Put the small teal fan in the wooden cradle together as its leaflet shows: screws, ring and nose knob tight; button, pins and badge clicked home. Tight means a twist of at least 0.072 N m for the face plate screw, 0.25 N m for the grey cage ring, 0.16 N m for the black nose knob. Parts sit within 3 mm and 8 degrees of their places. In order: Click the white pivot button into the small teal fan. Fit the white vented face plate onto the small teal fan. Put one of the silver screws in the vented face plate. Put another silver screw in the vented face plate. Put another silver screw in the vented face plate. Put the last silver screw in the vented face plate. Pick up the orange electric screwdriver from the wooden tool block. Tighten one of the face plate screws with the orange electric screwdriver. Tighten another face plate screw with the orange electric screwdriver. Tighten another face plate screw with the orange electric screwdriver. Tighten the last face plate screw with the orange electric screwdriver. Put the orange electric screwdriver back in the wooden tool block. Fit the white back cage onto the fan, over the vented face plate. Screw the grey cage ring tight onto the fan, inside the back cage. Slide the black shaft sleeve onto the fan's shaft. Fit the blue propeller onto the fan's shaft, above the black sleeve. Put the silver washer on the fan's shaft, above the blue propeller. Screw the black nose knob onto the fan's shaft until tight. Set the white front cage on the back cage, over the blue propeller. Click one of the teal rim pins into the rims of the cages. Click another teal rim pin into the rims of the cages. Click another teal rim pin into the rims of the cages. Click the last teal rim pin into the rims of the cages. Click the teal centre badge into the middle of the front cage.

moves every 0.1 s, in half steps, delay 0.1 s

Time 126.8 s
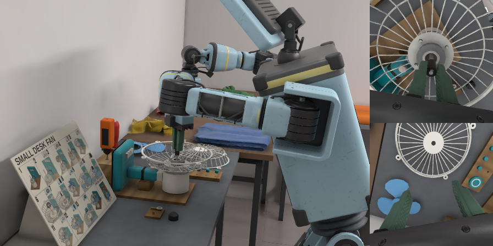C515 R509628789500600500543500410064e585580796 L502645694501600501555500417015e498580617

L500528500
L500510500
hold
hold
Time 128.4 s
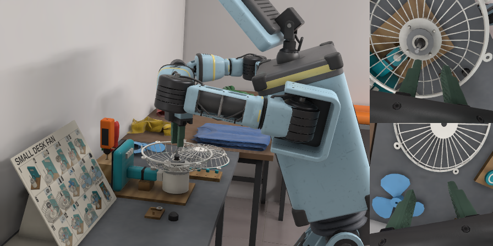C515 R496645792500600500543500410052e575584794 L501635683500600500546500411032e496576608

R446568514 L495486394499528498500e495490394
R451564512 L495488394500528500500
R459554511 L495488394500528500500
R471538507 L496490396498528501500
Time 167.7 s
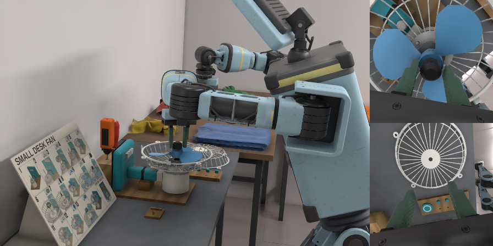C515 R523627786499600501598501481052e598581805 L501640694500600500592500540039e505582616

L500502500502382499500e499494498
L500500500500382500500
L500498500499380498500
L500498500501382497500e500494500
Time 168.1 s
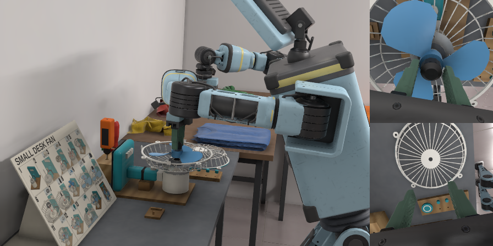C515 R523627786499600501598501481052e598581805 L502640694500600500527499596039e505581616

L500500500500382500500
L500500500500382500500
L500502500500390500500e501492497
L500500500500430500500
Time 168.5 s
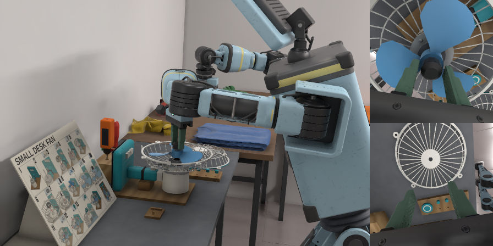C515 R523627786499600501598501481052e598581805 L502640694501600501443500582039e505580616

hold
L500502500500496500500
hold
hold
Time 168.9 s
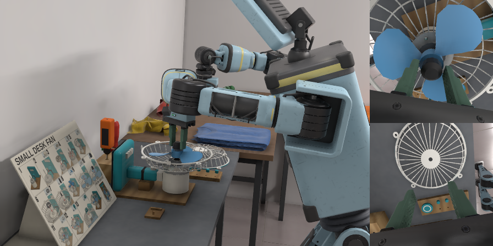C515 R523628786499600501598501481052e598581805 L501640694501600501427500568039e506579617

L500500500500502500486
hold
hold
hold
L500500500500508500500
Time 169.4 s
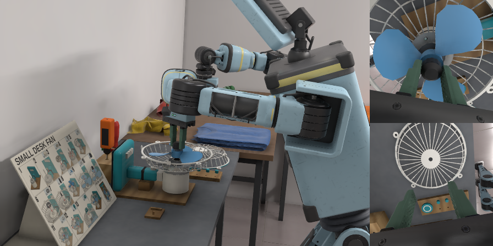C515 R523627786499600501598501481052e598581805 L501640694501600501428500569031e506579617

L500500500500548500492
L500500500500594500500
L500500500500614500500e500504500
L500500500500618500500
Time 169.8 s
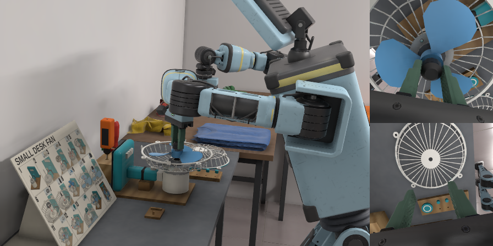C515 R523627786499600501598501481052e598581805 L501640694500600501457500590031e506580616

L500500500500618500500
L500500500500618500500e499504498
L500500500500620500500
L500500500500618500500
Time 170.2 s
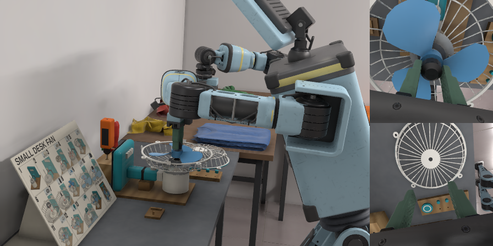C515 R523628786499600501598501481052e598581805 L501640694501600501542499591031e505581616

L500500500500618500500e500502500
L501500502501618502500
L501500502501620502500
L501500502501620502500e501502502
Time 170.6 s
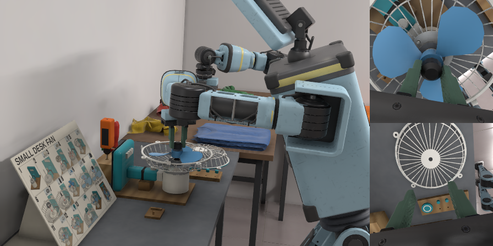C515 R523627786499600501598501481052e598581805 L501640694501600501597499525031e505582616

L501500502501618502500
L501500502501618502500
L501500502501620502500e500502500
L501500502501620502500
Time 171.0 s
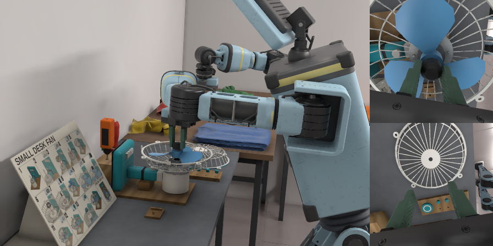C515 R523627786499600501598501481052e598581805 L501640694501600501580499440031e505584616

L501500502501618502500
L503500501503618501500e498500501
L503500501502620499500
L502500499500620500500
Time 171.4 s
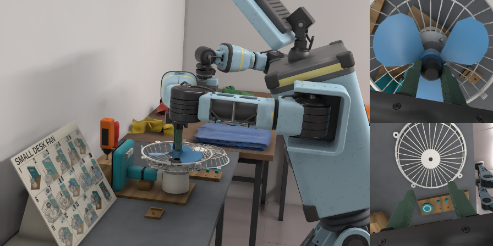C515 R523627786499600501598501481052e598581805 L501640694501600500504500400031e505584617

L502500499502618499500e499502498
L502500499502618499500
L502500499500620500500
L502500499500612500500e500500500
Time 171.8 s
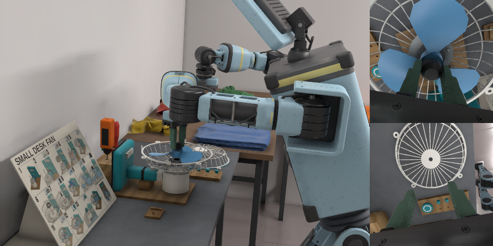C515 R523627786499600501598501481052e598581805 L501640694501600501425501434031e505584616

L502500499500568500500
L502500499500524500500
hold
hold
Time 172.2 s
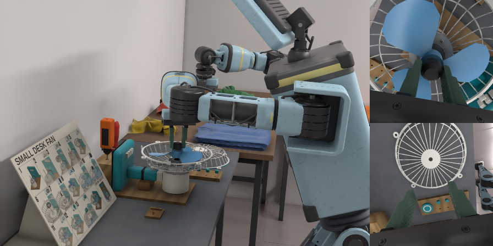C515 R523627786499600501598501481052e598581805 L501640694500600501402501481031e505584616

L500500500500500500510
L500500500500500500508
hold
hold
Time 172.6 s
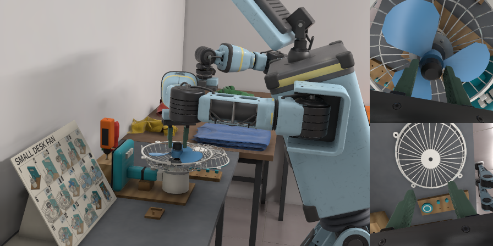C515 R523627786499600501598501481052e598581805 L501640694500600501402501482039e505584616

L500500500500492500500
L500500500500450500500
L500500500500406500500
L500500500500386500500e500496500
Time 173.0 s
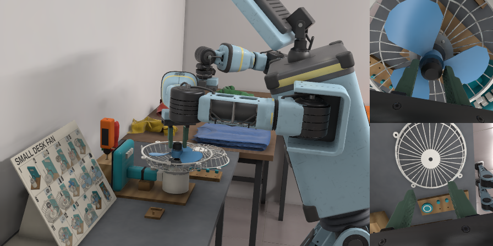C515 R523627786499600501598501481052e598581805 L501640694500600501406501467039e505585616

L500500500500382500500
L500498500500382500500e500494500
L500500500500380500500
L500500500500382500500e501496496
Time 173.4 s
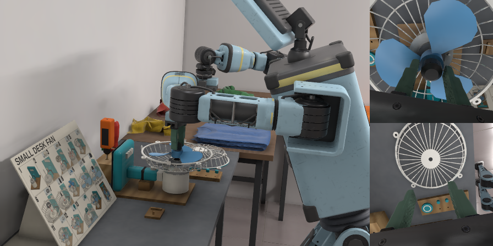C515 R523627786499600501598501481052e598581805 L501640694501600501464501407039e505584616

L500500500502382499500
L500500500500382500500e500494500
L500502500499382498500
L500500500500382500500
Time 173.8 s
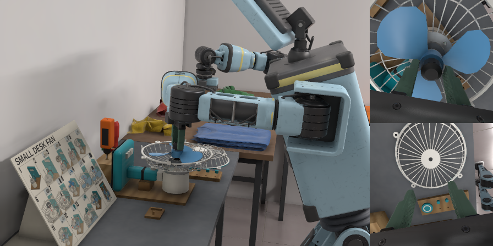C515 R523628786499600501598501481052e598581805 L501640694500600501550500414039e505583616

L500498500500380500500e500494500
L500500500500380500500
L500500500500382500500e501494502
L500500500499382498500
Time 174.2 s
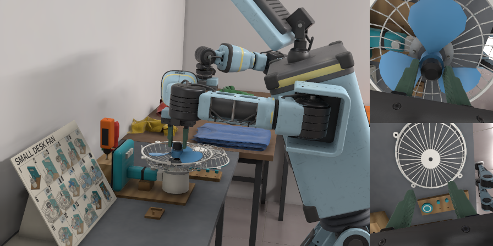C515 R523627786499600501598501481052e598581805 L501640694500600501599500485039e505583616

L500498500502382499500e500494500
L502502499500382500500
L500500500500382500500e501494502
L500500500500382500500
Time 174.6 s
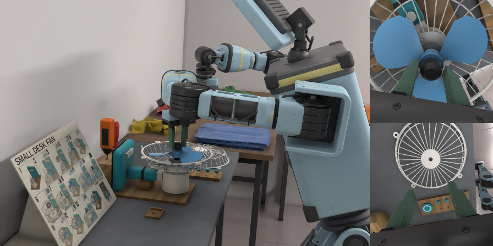C515 R523627786499600501598501481052e598581805 L501640694500600501574499567039e505582616

L500500500502382499500e500492500
L500500500502382499500
L500498500500382500500
L500500500499382498500e501494502
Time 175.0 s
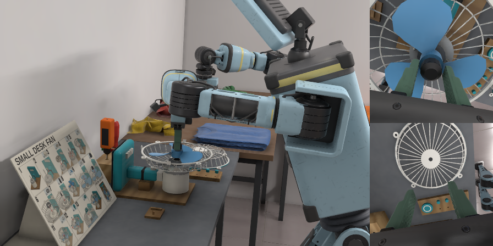C515 R523627786499600501598501481052e598581805 L501640694500600501495499600039e506581616

L500500500500390500500
L500500500500430500500
hold
L500500500500496500500
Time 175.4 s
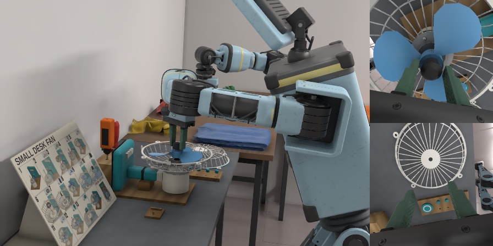C515 R523627786499600501598501481052e598581805 L501640694501600500429500570039e506580617

hold
hold
L500500500500502500486
hold
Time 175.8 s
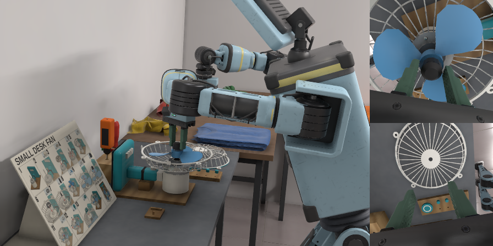C515 R523627786499600501598501481052e598581805 L501640694501600500427500569039e506580617

hold
hold
L500500500500508500493
L500502500500548500504
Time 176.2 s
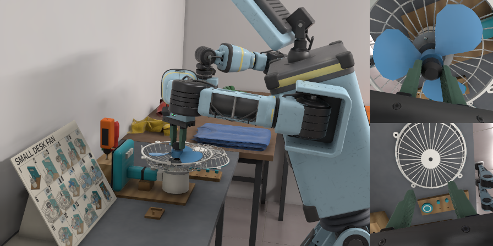C515 R523627786499600501598501481052e598581805 L501640694501600500428500570030e506580617

L500502500500594500500e499502498
L500502500500614500500
L500502500500618500500
L500502500500618500500e500504500
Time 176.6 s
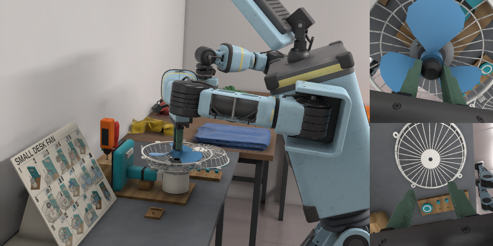C515 R523627786499600501598501481052e598581805 L501640694501600500488500599030e505580617

L500502500500618500500
L500502500500620500500
L500502500500620500500e499504498
L501502502500618500500
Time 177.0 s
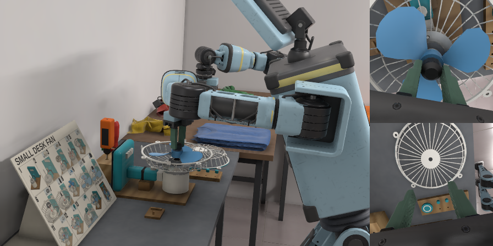C515 R523627786499600501598501481052e598581805 L501640694501600500570499571030e505582616

L501502502500618500500
L501502502500620500500e500504500
L501502502500620500500
L501502502500618500500
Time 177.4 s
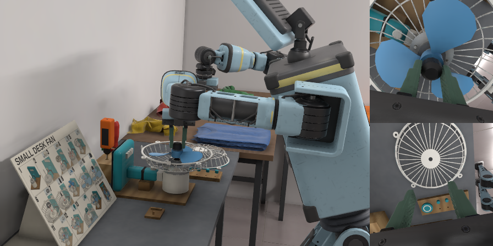C515 R523627786499600501598501481052e598581805 L501640694501600500600499491030e505583616

L501502502500618500500e500502500
L501502502500618500500
L501502502500620500500
L503502501500620500500e501502496
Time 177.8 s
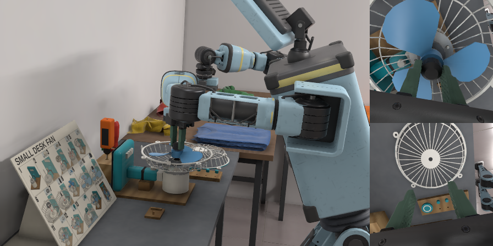C515 R523627786499600501598501481052e598581805 L501640694501600500556500417030e505583616

L503502501500618500500
L503502501500618500500
L503502501500618500500e499502498
L502502499500620500500
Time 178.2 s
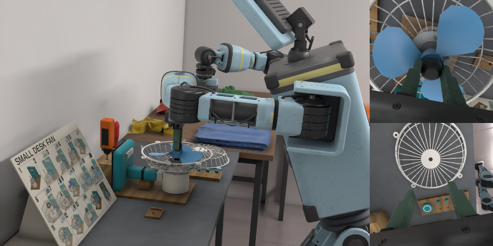C515 R523628786499600501598501481052e598581805 L501640694500600501471501404030e505584616

L502502499500620500500
L502502499500618500500e500502500
L502502499500610500500
L502502499500570500500
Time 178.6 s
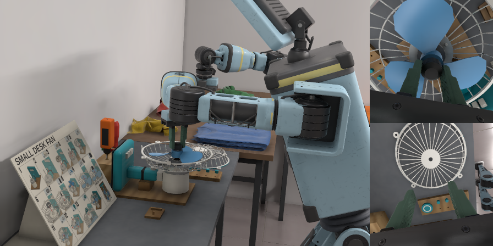C515 R523627786499600501598501481052e598581805 L501640694501600501407501462030e505584616

L502502499500526500500
hold
hold
L502502499500498500510
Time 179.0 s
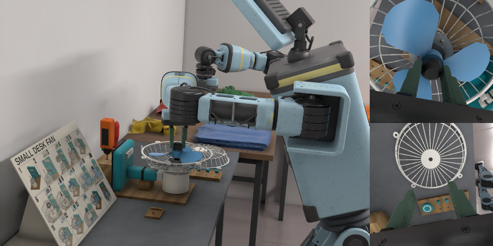C515 R523627786499600501598501481052e598581805 L501640694501600501402501483030e505585616

L502502499500498500509
hold
hold
L498498501500492500500
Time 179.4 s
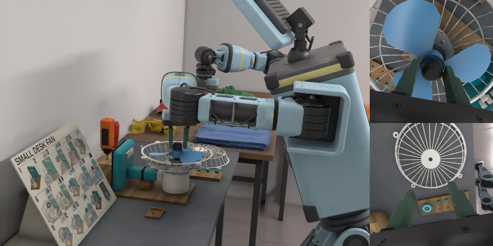C515 R523627786499600501598501481052e598581805 L502641694501600501402501482039e505585616

L498498501500452500500
L500500500500408500500e500494500
L500500500500386500500
L500500500500384500500
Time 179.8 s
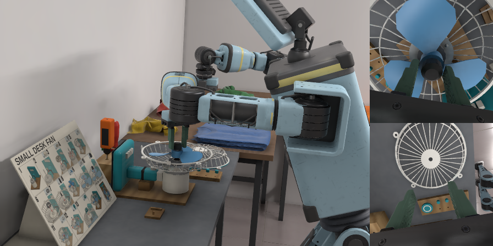C515 R523627786499600501598501481052e598581805 L501641694501600501420501440039e505585616

L500500500500384500500e500496500
L500500500500382500500
L500500500500382500500
L500500500500384500500e501496502
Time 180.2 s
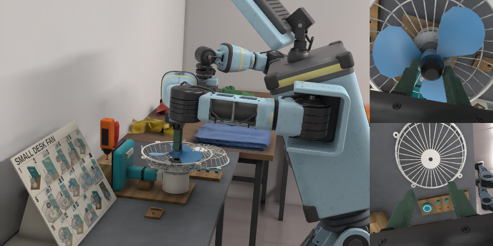C515 R523627786499600501598501481052e598581805 L501640694500600501495501400039e505584616

L500500500500384500500
L500500500502382499500e500494500
L500502500501384497500
L499498498499384498500
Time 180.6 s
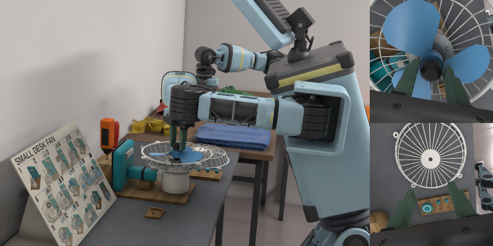C515 R523627786499600501598501481052e598581805 L501641694500600501574500433039e505583616

L500500500500384500500e501494502
L500500500500382500500
L500500500500382500500
L500500500499384498500e500494500
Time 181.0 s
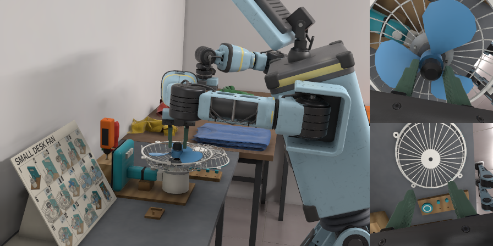C515 R523627786499600501598501481052e598581805 L501640694501600501599499514039e505583616

L500500500499384498500
L500500500500382500500
L500500500500384500500e500494500
L500500500500384500500
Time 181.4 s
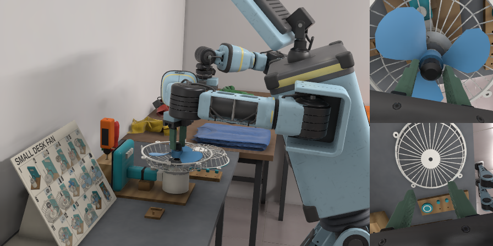C515 R523627786499600501598501481052e598581805 L501641694501600501553499585039e505582616

L500500500500384500500
L500500500500384500500e501492497
L500500500500382500500
L501498502500390500500
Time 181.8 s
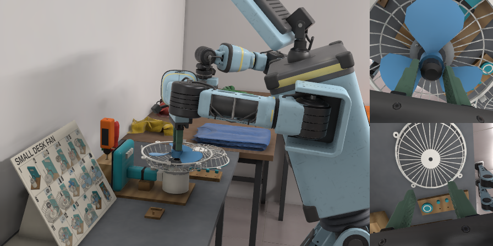C515 R523627786499600501598501481052e598581805 L501640694501600500469500595039e505581617

L502502499500432500500
L500500500
hold
L500500500502500499500
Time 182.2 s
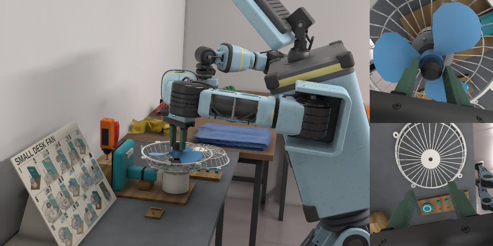C515 R523627786499600501598501481052e598581805 L501641694501600500433500574039e506581617

hold
L500500500500500500500
L500500500500500500485
hold
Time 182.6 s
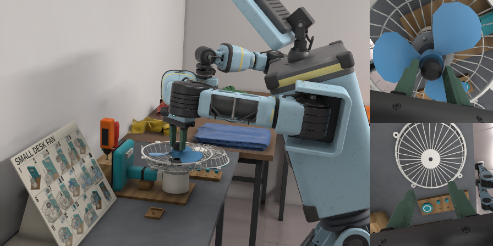C515 R523627786499600501598501481052e598581805 L501641694501600501433500574039e505581616

hold
hold
L500500500500508500500
L500500500500550500493e501494502
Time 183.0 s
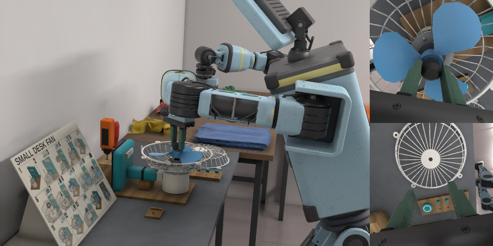C515 R523627786499600501598501481052e598581805 L501641694501600501433500574030e505581616

L500500500500594500504
L500500500500614500500
L500500500500618500500
L500500500501618502500e500500500
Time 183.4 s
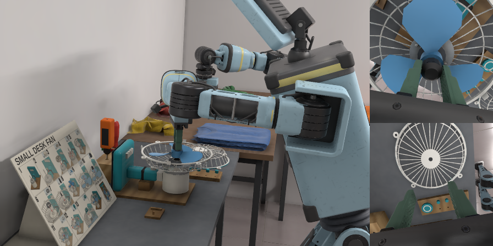C515 R523627786499600501598501481052e598581805 L501641694501600501495499600030e505581616

L500500500501618502500
L500500500500618500500
L500500500500618500500e499504504
L501500502500618500500
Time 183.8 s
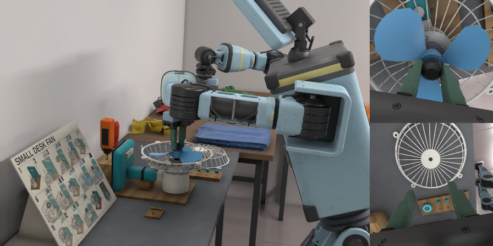C515 R523627786499600501598501481052e598581805 L501641694501600501574499567030e505582616

L501500502500618500500
L501500502501618502500e500502500
L501500502501618502500
L501500502500618500500
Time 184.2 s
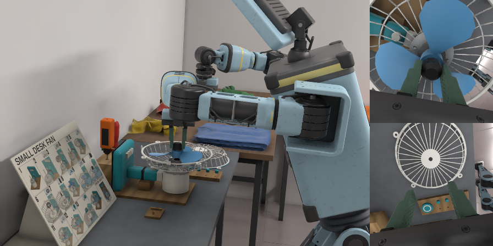C515 R523627786499600501598501481052e598581805 L501641694501600501599499485030e505583616

L501500502500618500500e500500500
L501500502501618502500
L501500502501618502500
L503500501500618500500e501500496
